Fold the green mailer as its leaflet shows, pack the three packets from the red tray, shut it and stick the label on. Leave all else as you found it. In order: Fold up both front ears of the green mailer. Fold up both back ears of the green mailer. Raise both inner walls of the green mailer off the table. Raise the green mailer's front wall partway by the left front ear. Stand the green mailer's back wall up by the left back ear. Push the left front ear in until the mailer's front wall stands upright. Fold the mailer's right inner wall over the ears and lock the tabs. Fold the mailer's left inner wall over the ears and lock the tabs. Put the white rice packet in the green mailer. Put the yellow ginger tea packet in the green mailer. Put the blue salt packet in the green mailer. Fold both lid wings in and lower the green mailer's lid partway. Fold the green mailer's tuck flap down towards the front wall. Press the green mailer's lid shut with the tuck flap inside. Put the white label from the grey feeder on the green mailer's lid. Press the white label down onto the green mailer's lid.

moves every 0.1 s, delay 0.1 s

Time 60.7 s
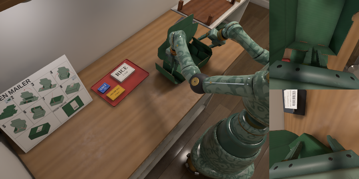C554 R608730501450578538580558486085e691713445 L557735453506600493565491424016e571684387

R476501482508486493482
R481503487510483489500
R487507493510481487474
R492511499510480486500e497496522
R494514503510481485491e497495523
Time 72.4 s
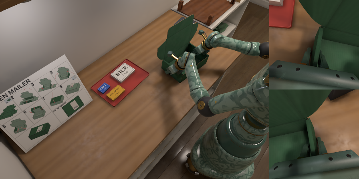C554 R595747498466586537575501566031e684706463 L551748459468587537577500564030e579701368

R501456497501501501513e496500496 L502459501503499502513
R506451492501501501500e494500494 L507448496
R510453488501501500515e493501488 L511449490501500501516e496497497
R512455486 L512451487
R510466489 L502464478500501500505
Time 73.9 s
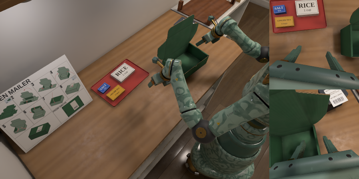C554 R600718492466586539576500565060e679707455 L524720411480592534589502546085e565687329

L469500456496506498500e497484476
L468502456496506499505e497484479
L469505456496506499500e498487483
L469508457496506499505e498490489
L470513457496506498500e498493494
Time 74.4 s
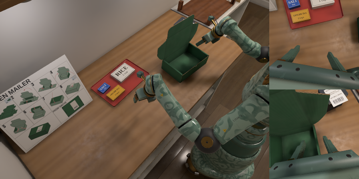C554 R600718492466586539576500565060e679707455 L509721389486594530593502536100e563680320

L470515458496506499505e498495498
L470516458496506499500e496496502
L470516458496506499505e493496507
L470516458496506499500e491496513
L477512467496504499500
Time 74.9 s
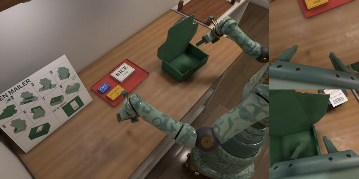C554 R600718492466586539576500565060e679707455 L492730366493596526597500524110e561677319

L490506485
L498501497499500501500
hold
hold
hold
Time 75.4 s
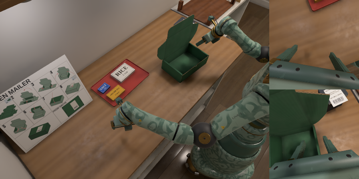C554 R600718492466586539576500565060e679707455 L488732360494597524598501522110e559676323

hold
R501499499
R501498498
hold
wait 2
B499501498
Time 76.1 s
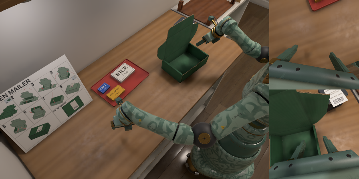C554 R600718492466586539576500565060e679707455 L488732360494597523598501522110e559676323

B498504493
B495508485
B492512476
B490516468
B488520461
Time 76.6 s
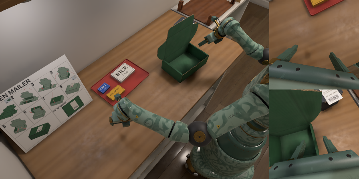C554 R605718491468586541579500561060e681707451 L486732366495597524599501516110e556676324

B485524454
B484527448
B483530443
B481533439
B480534435
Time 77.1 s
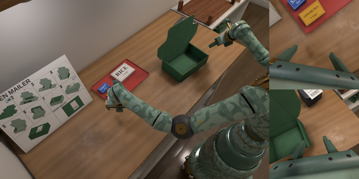C554 R622718486477586546590501544060e688707433 L480732386500597524600501497110e542676331

B479536432
B479537430
B479537430
B478537430
B479537431
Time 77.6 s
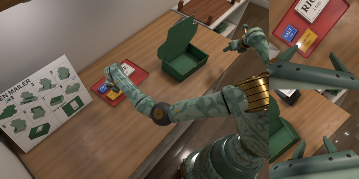C554 R642718474489586551598501520060e692707406 L479732413506597523596501471110e525676345

B480535433
B481533437
B482531441
B483528446
B485525452
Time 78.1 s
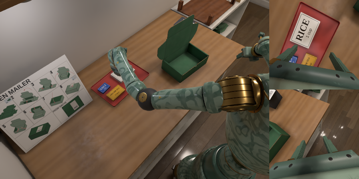C554 R658718457503586552600500494060e688707375 L485732441512597521585501448110e511676364

B487522459
B489518466
B491514473
L501499500 B494509481
B497505490
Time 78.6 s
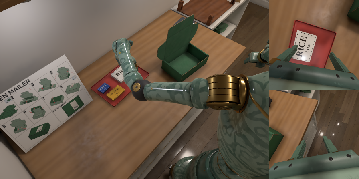C554 R663718448509586551598500482060e685707365 L490732452514597519579501438110e507676373

hold
hold
hold
hold
hold
R500499500e497504502 L500499500e498502499
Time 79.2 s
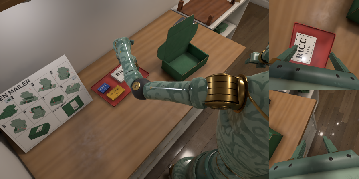C554 R664718447509586551598500481060e684707363 L491732453515597519578501437110e506676374

Re493508503 L500498500e496506498
Re490512505 Le495509498
R500498500e489514506 Le494510498
Re487515507 Le493510498
R500500499e486514507 L500499499e494510498
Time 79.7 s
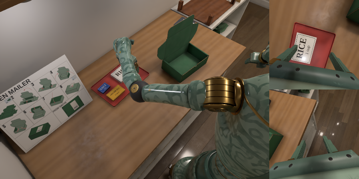C554 R664717447509586551598501481060e680712365 L491732453514597519578501437110e504680373

Re487512506 L500500499e495509499
Re490509505 L500500500e496507500
R500500500 L501500500e497504500
Le499502500
hold
